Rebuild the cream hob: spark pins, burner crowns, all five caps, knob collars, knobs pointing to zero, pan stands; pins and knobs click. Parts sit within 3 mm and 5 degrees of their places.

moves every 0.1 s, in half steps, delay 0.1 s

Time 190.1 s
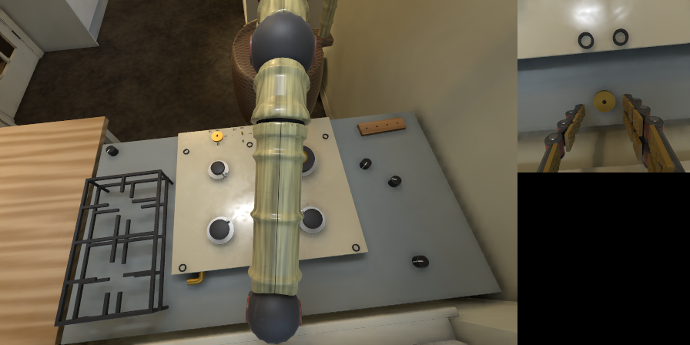C565 R502669240500600500600500505058e507565340

R502532502
R501528504
R501520504498500500474
R501510504
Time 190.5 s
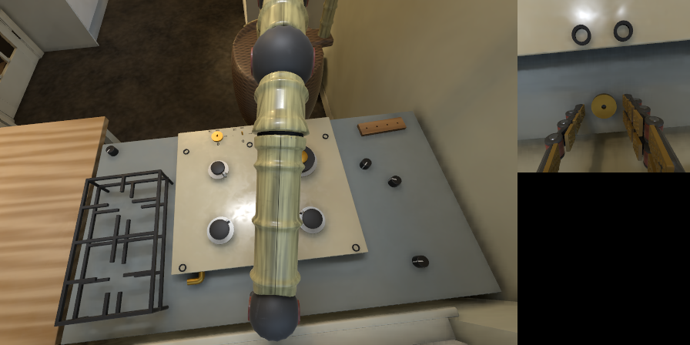C565 R502676240500600500600500505058e507569339

R501506506500500500500
hold
hold
hold
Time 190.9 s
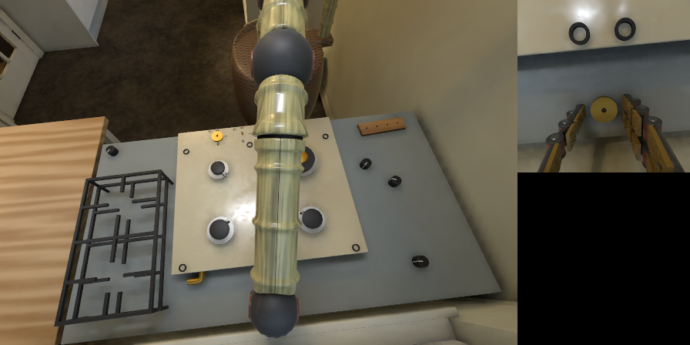C565 R502678240500600500600500505056e507570339

hold
hold
hold
hold
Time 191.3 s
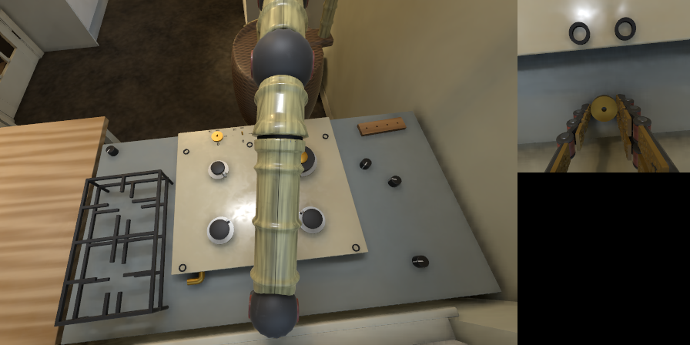C565 R502678240500600500600500505038e507570339

R501496504500500500492
hold
R501494504
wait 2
R501496504
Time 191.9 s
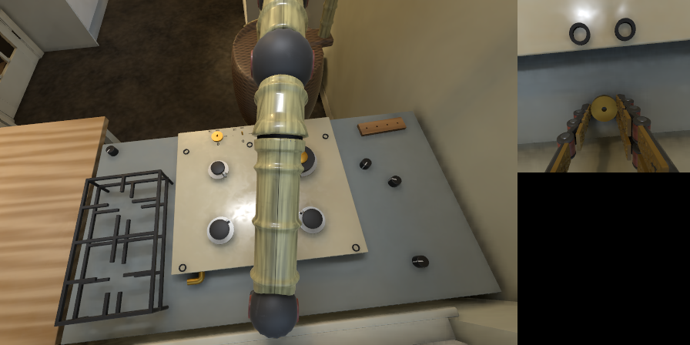C565 R502678240500600500600500505038e507570339

hold
hold
R501496504
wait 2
R501478504
R499458508
R497434527
R491426554500502500500
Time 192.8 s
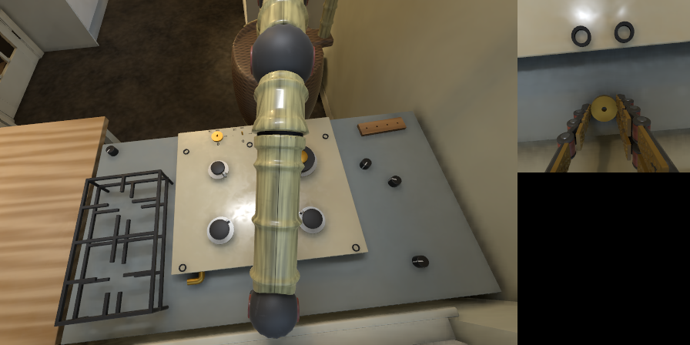C565 R502675240500600500600500505038e507567340

R487430577500506500500
R485444596502510500500
R484466606502510500500
R483480609502512500500
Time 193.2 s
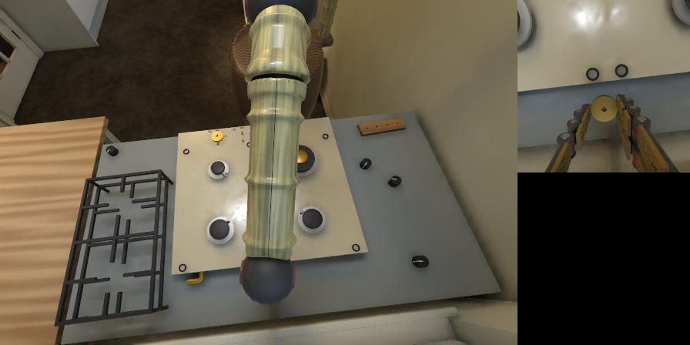C565 R499662254500600499600500501038e506547350

R483490611502512502500
R481490611502512502500
R481492611502512500500
R481490611502512500500
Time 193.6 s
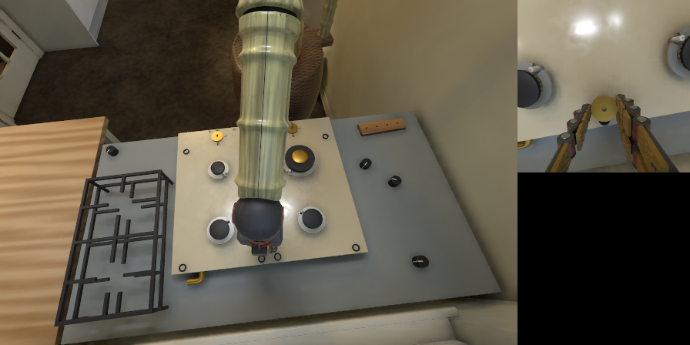C565 R496660277500600499600500493038e504531364

R481492611502512500500
R483492611502512500500
R483492611502512500500
R481492611502512500500
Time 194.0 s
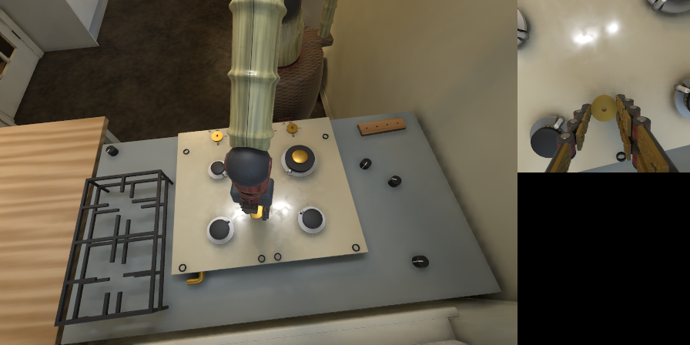C565 R492659299500600499599499485038e503521379

R481492611502510500500
R481492611502510502500
R481492609502512502500
R481492611502512500500
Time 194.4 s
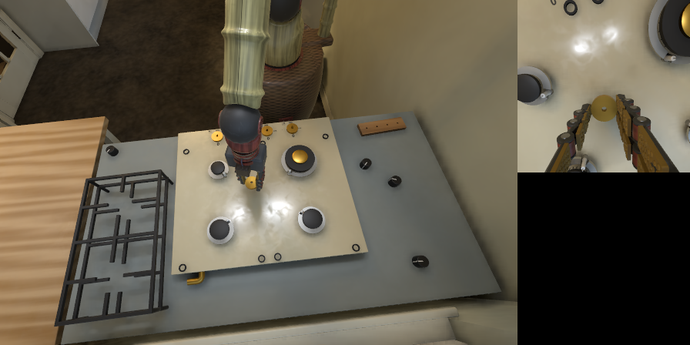C565 R488658322500600498597499477038e502513393

R481492611502512500500
R481492611502512500500e504482570
R481492609502512502500e504484570
R481492609502510502500e508484568
